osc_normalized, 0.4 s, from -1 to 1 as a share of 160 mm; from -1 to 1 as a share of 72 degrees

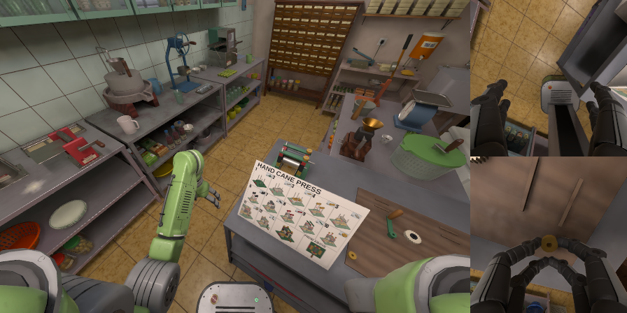R 37 -774 49, 0 -1 -100, -18 -98 1, 20, tips 19 -16 146, 18 19 146, -18 5 146, -18 -6 146. L 434 148 88, 0 0 -100, 0 -100 0, 126, tips 18 74 147, 18 -74 147, -18 -74 147, -18 74 147. Base. Camera 111 -2 708, 69 1 -72, 1 -100 0

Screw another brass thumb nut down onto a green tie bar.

[0.461, 0.214, 0.084, 0.002, 0.001, 0.358, 0.93, 0.000, 0.008, -0.005, 0.000, -0.008, -0.002, 0.000, -0.012, -0.013, 0.000, 0.011, -0.008, 0.000, 0.002, -0.001, 0.000, 0.000, 0.000, -1.00, 0.000, 0.000, 0.000, 0.000, 0.000, 0.000, 0.000, 0.000, 0.000, 0.000, 0.000, 0.000, 0.000, 0.000, 0.000]
